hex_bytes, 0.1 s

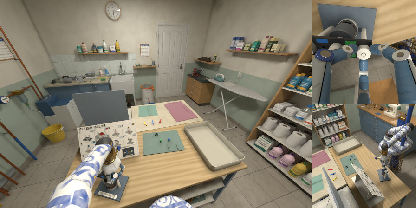R -230 647 304, 0 100 0, 80 0 -60, 25, tips 0 -21 147, 17 11 147, -18 9 147. Base. Camera 1624, 0 51 86, 100 0 0

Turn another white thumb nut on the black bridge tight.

8007FC7FA7FD7FE566C958007F0800800800800800800800800800800
